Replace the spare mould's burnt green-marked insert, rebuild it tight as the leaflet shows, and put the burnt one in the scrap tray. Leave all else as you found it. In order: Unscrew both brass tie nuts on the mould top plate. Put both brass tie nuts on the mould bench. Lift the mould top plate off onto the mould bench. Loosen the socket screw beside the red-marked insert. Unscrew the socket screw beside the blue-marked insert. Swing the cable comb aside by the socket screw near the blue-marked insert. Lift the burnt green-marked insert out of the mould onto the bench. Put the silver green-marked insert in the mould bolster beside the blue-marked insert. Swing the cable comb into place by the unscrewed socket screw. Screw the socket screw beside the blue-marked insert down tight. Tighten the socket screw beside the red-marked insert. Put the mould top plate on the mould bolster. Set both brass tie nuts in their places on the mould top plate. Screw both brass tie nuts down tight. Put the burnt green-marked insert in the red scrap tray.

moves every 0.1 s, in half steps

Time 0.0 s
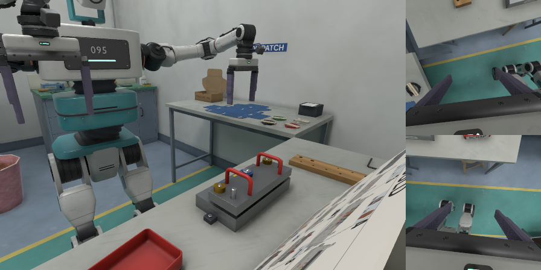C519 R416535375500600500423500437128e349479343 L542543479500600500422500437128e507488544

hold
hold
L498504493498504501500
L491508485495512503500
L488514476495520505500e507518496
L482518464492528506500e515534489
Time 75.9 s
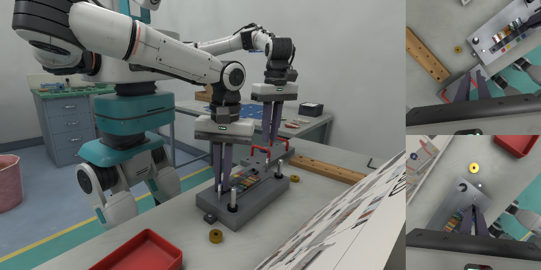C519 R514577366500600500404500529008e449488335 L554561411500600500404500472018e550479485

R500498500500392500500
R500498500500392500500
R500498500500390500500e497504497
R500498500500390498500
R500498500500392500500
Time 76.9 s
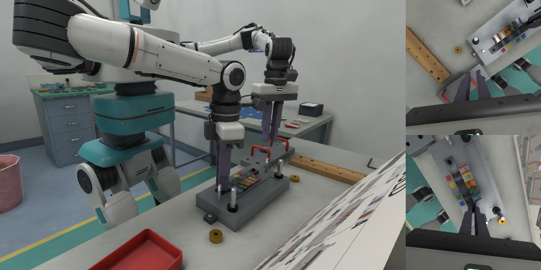C519 R514577366500600500518500402008e448492334 L554561411500600500404500472018e550479485

R500498498500480500500
R498500500500540500500e498494500
R500502500500588500500
R500500500500606500500
R500500500500608500500e501488502
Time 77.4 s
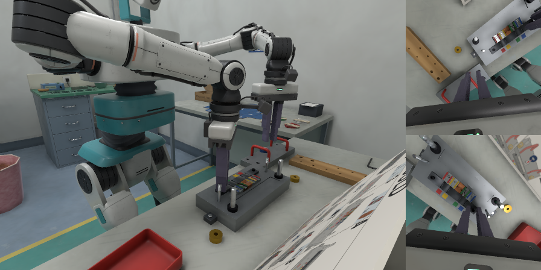C519 R514576366500600500466500406018e448491334 L554561411500600500404500472018e550479485

R500500500500608500500
R500500502500610500500
R500500500500610500500
R500500500500608500500
R500500500500608500500
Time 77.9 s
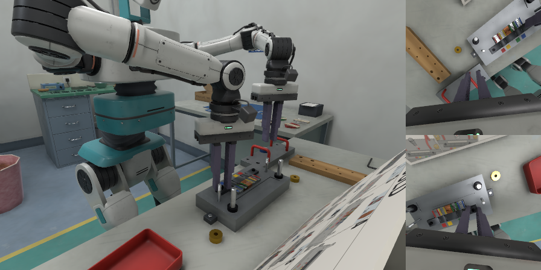C519 R513576366500600500402500481018e448489334 L554561411500600500404500472018e550479485

R500500500500610500500e501490502
R500500500500610500500
R500500500500608500500
R500500500500608500500
R500500500500610500500e500488502
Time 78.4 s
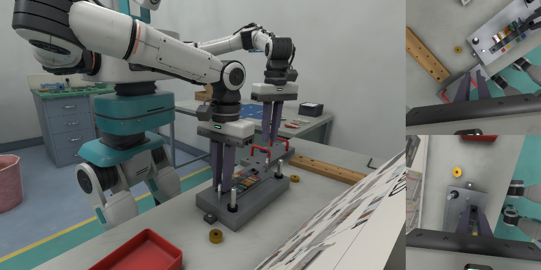C519 R513576366500600500434500575018e449488335 L554561411500600500404500472018e550479485

R500500500500610500500
R500500500500608500500
R500500500500608500500
R500500500500610500500e500488502
R500500500500610500500
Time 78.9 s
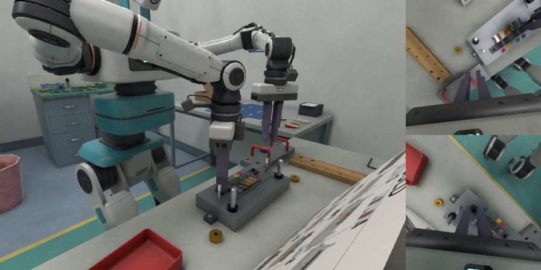C519 R514576366500600500531500595018e449485336 L554561411500600500404500472018e550479485

R500500500500608500500
R500500500500608500500
R500500500500610500500e504482507
R500500500500610500500
R500498502500608500500
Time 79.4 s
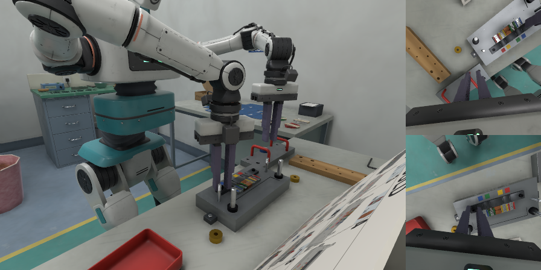C519 R514576366500600500598500521018e450481337 L554561411500600500404500472018e550479485

R500500500500608500500
R500500500500610500500
R500500500500610502500
R500500500500602502482
R500500500500566500500
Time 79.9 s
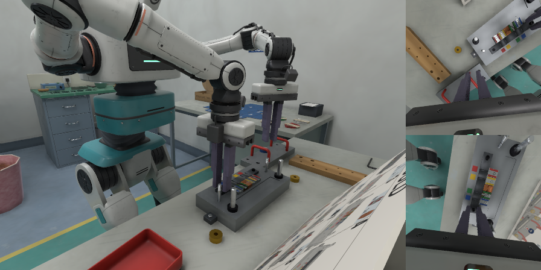C519 R514576366500600500572500431018e451479338 L554561411500600500404500472018e550479485

R500500500500526500500
R500500500500506500500
hold
hold
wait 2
R500500500500454500500
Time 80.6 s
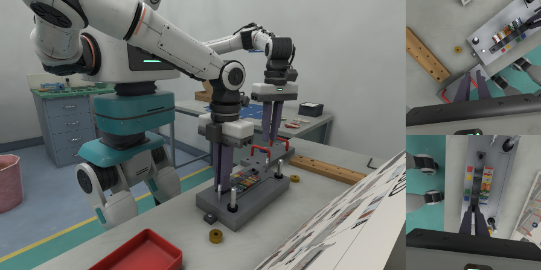C519 R514576366500600500568500427009e451478338 L554561411500600500404500472018e550479485

R500500500500408500500e495506495
R500500500500392500500
R500500500500392500500
R500500500500392500500
R500500500500392500500
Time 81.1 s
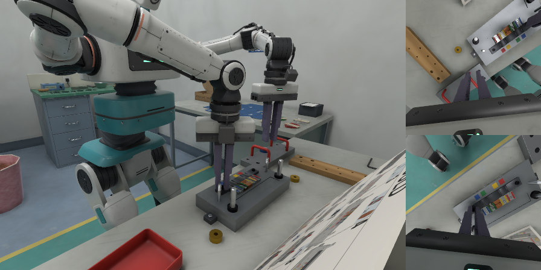C519 R514576366500600500599500514009e450482337 L554561411500600500404500472018e550479485

R500500500500390500500
R500500500500390500500e497504497
R500500500500390500500
R500500500500392500500
R500500500500392500500
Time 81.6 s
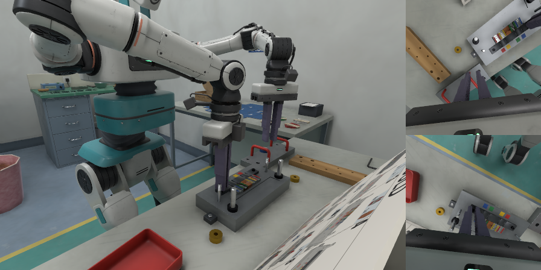C519 R514576366500600500547500588009e450484336 L554561411500600500404500472018e550479485

R500500500500390500500
R500500500500390500500
R500500500500392500500e497504497
R500500500500392500500
R500500500500390500500
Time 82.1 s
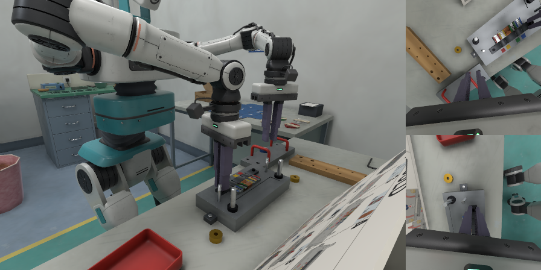C519 R514576366500600500448500586009e449487335 L554561411500600500404500472018e550479485

R500500500500390500500
R500500500500392500500
R500500500500392500500e500500500
R500500500500390500500
R500500500500390500500
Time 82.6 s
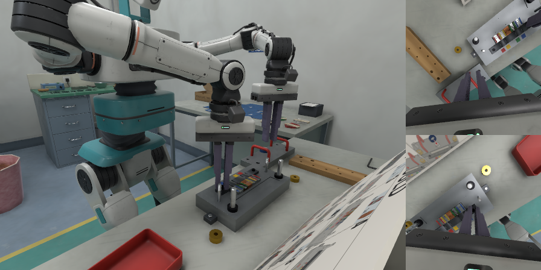C519 R514576366500600500401500488009e449489334 L554561411500600500404500472018e550479485

R500500500500392500500
R500500500500392500500
R500500500500390500500
R500500498500390500500
R500500500500392500500e500500500
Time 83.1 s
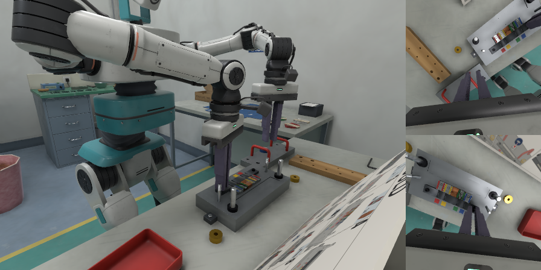C519 R514576366500600500451500413009e448491334 L554561411500600500404500472018e550479485

R500500500500392500500
R500500500500398500510
R500500500500434500509
R500500500500480500500
R500500500500538500500
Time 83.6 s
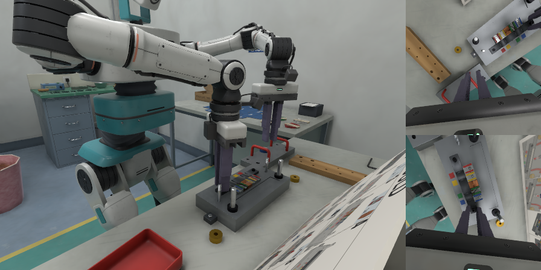C519 R514576366500600500528500404018e448492334 L554561411500600500404500472018e550479485

R500500500500586500500e498494500
R500500500500606500500
R500498500500610500500
R500500500500610500500e501490502
R500500500500608500500
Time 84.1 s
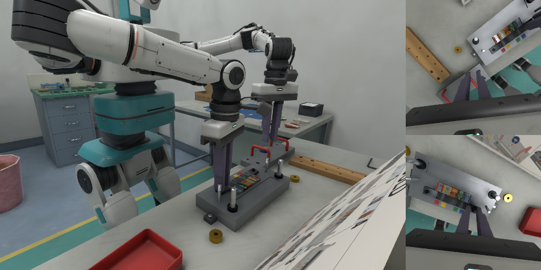C519 R514576366500600500439500421018e448490334 L554561411500600500404500472018e550479485

R500500500500608500500
R500500500500610500500
R500500500500610500500
R500500500500608500500e501490502
R500500500500608500500
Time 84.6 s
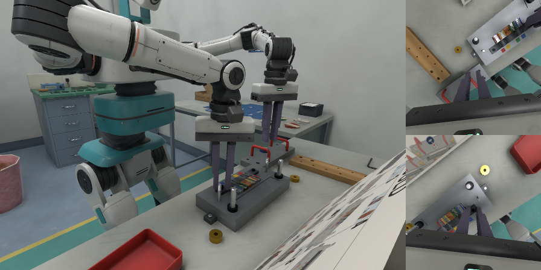C519 R513576366500600500400500502018e449489334 L554561411500600500404500472018e550479485

R500500500500610500500
R500500500500610500500
R500500500500608500500e501488502
R500500500500608500500
R502500500500610500500
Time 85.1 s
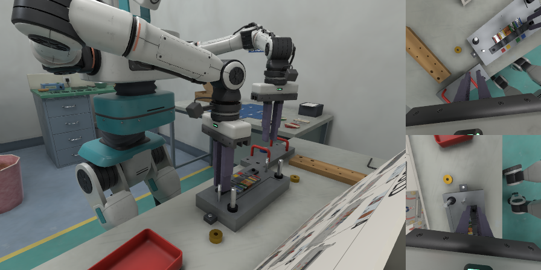C519 R514576366500600500460500592018e449486335 L554561411500600500404500472018e550479485

R500500500500610500500
R500498500500608500500e498488501
R500500500500608500500
R500500500500610500500
R500500500500610500500
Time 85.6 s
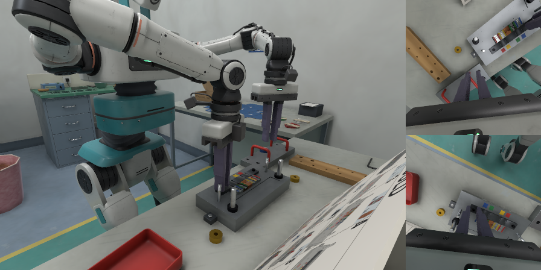C519 R514576366500600500559500581018e449484336 L554561411500600500404500472018e550479485

R498500500500608500500e501484504
R500500500500608500500
R501500502500610500500
R500500500500610502500
R500500500500608500500
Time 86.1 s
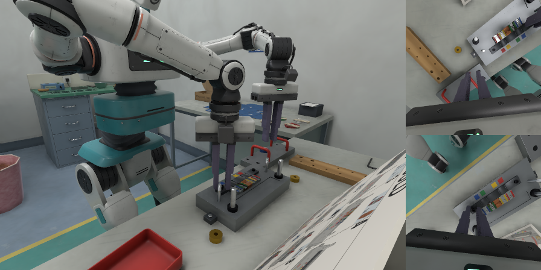C519 R514576366500600500600500490018e450481337 L554561411500600500404500472018e550479485

R500500500500608500500e502482507
R500500500500602500482
R500500498500566500500
R500500500500528500500
hold
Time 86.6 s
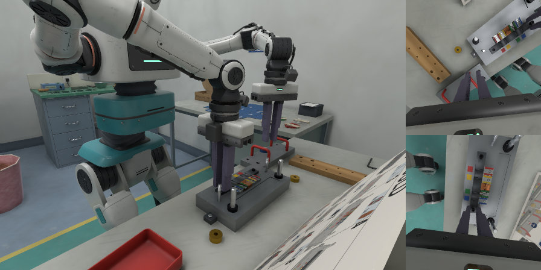C519 R513576366500600500568500427009e451478338 L554561411500600500404500472018e550479485

R500500500
hold
hold
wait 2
R500500500500454500500
R500500500500408500500
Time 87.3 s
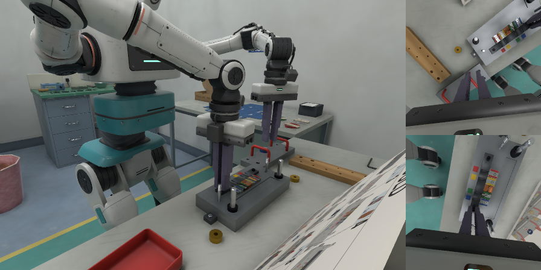C519 R514576366500600500584500445008e451478338 L554561411500600500404500472018e550479485

R500500500500392500500
R500500500500392500500
R500500500500392500500
R500500500500390500500e499508498
R500500500500390500500
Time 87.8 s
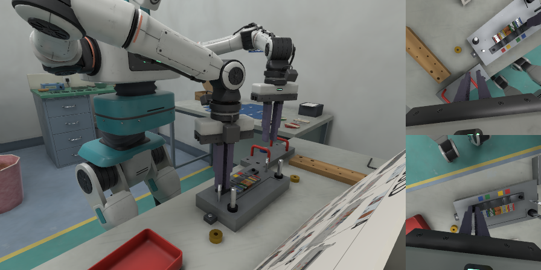C519 R514576366500600500594500535008e450482336 L554561411500600500404500472018e550479485

R500500500500392500500
R500500500500392500500
R500500500500390500500
R500500500500390500500e499506498
R498500500500392500500
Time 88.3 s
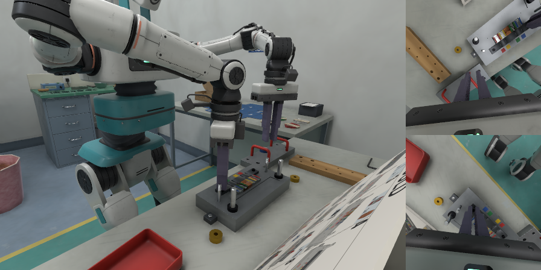C519 R514576366500600500508500600008e449485335 L554561411500600500404500472018e550479485

R498500500500392500500
R498500500500390500500
R500502500500390500500
R500502500500390500500e502504500
R500502498500392500500
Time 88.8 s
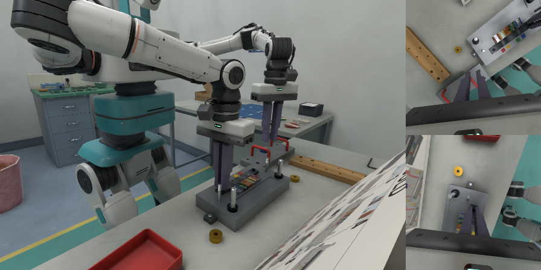C519 R514576367500600500418500557008e449487335 L554561411500600500404500472018e550479485

R500502498500392500500
R500502498500390500500
R500502498500390500500
R500502498500392500500e500500500
R500502498500392500500
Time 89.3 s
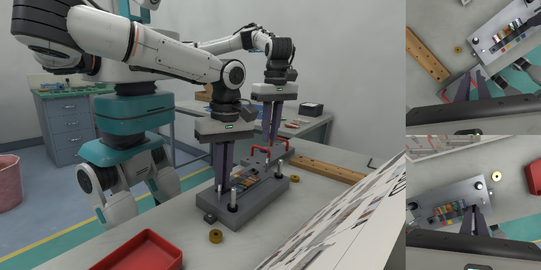C519 R514576367500600501405500468008e448489334 L554561411500600500404500472018e550479485

R500502498498390500500
R500502498499390498500
R500502498500392500500
R500502498500392500500
R500502498500390500500e500502500
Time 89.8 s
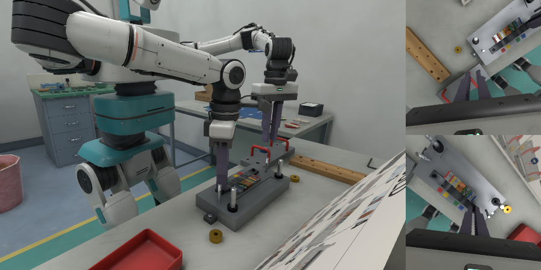C519 R513576366500600500490500401008e448491334 L554561411500600500404500472018e550479485

R500502498500398500510
R500502498498434500500
R500502500498480500500
R500502500500538500500
R500502500500584500500
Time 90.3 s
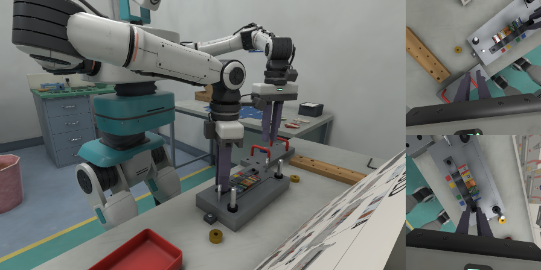C519 R513576366500600500508500400018e448492334 L554561411500600500404500472018e550479485

R500500500500602500500
R502500500500604500500e501488502
R502500500500604500500
R500498500500604500500
R500500500500604500500
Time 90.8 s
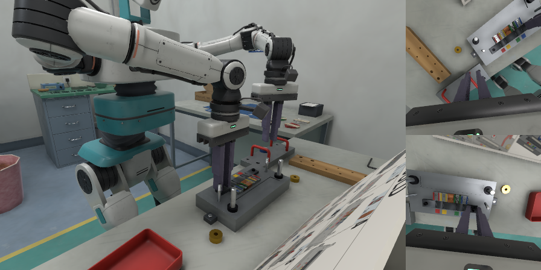C519 R514576366500600500421500439018e448490334 L554561411500600500404500472018e550479485

R500500500500604500500
R500500500500604500500
R500500500500606500500e501488502
R500500500500606500500
R500500500500604500500
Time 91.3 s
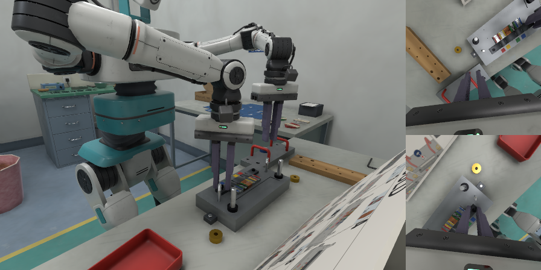C519 R514576366500600500406500533018e449488335 L554561411500600500404500472018e550479485

R500500500500604500500
R500500500500604500500
R500500502500604500500
R500500500500604500500e500488502
R500500500500604500500
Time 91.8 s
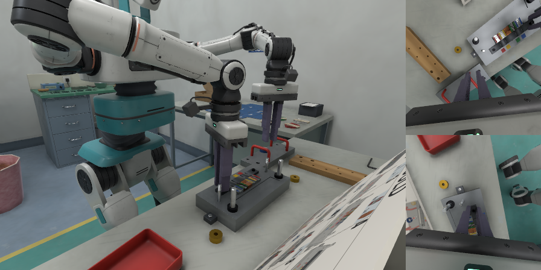C519 R514576366500600500476500597018e449487335 L554561411500600500404500472018e550479485

R500500500500604500500
R500500500500604500500
R500500500500606500500e503486505
R500500500500606500500
R500500500500598500482
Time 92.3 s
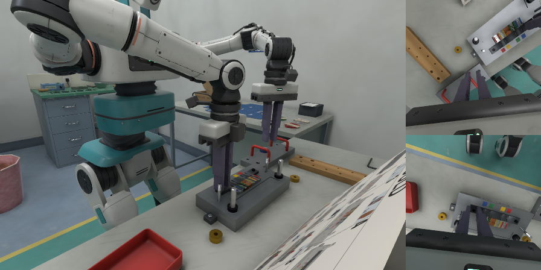C519 R513576366500600500568500573018e449484336 L554561411500600500404500472018e550479485

R500500500500562500500
R502500500500526500500
hold
R500500500
hold
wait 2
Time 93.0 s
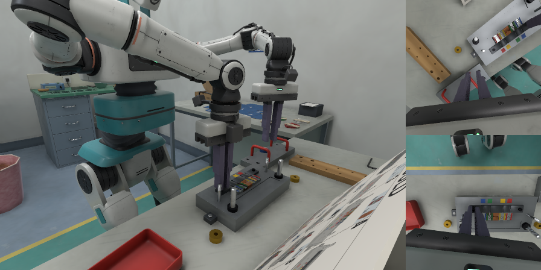C519 R514576366500600500582500558009e449483336 L554561411500600500404500472018e550479485

hold
R500500500500458500500
R500500500500416500500
R500500500498402500500
R500500500498400500500
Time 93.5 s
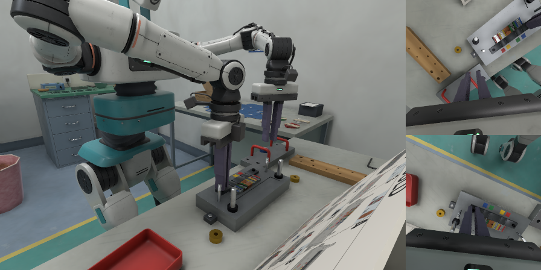C519 R514576366500600500544500590009e449485335 L554561411500600500404500472018e550479485

R500500500500400500500e502502500
R500500500500400500500
R500500500500400500500
R500500500500400500500
R500500500500400500500
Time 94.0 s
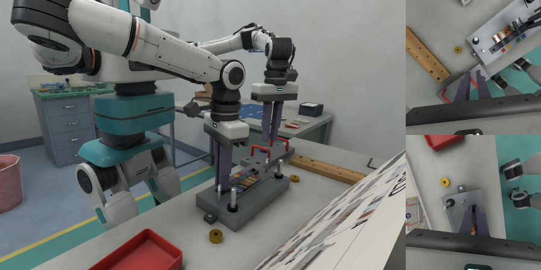C519 R514576366500600500452500588009e449487335 L554561411500600500404500472018e550479485

R500498500500400500500
R500498500500400500500
R500498500500400500500e500500500
R500498500500400500500
R500498500500400500500
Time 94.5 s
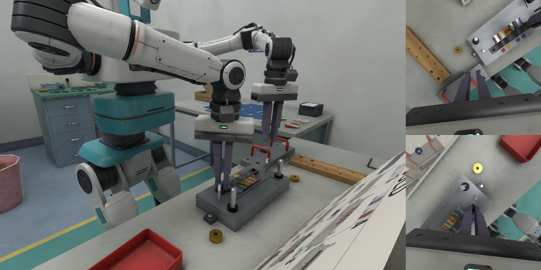C519 R514576366500600500401500511009e449489334 L554561411500600500404500472018e550479485

R500498500500400500500
R500498500500400500500
R500498500500400500500
R500498498500402498500e500498500
R500498500500402498500
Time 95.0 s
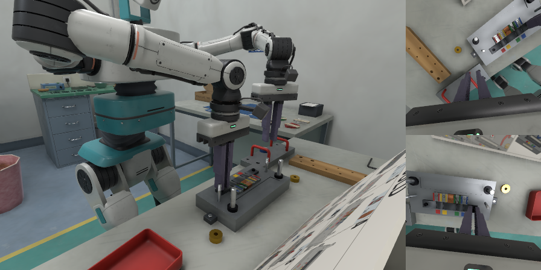C519 R514576366500600500433500426008e448490334 L554561411500600500404500472018e550479485

R500500500500400500500
R500502500500400500500
R500500500500406500500
R500496500498442500500
R500494500498480500500
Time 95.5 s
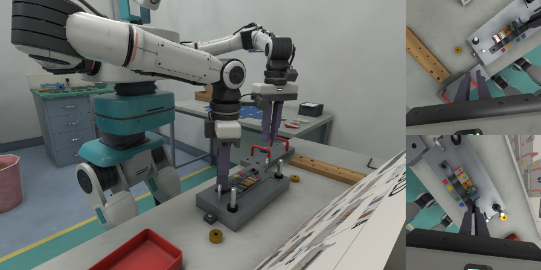C519 R514576366500600500508500400008e448492334 L554561411500600500404500472018e550479485

hold
hold
hold
R495500503500496500500
R492500506500490500500
R489500512500486500500
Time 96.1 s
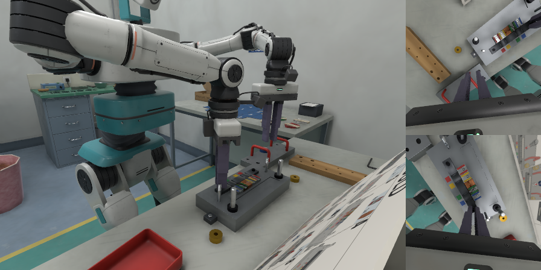C519 R513575367500600500513500401008e447491333 L554561411500600500404500472018e550479485

R485500519502488500500
R484500521502490500500
R487500519500492500500
R490500516
R493500513
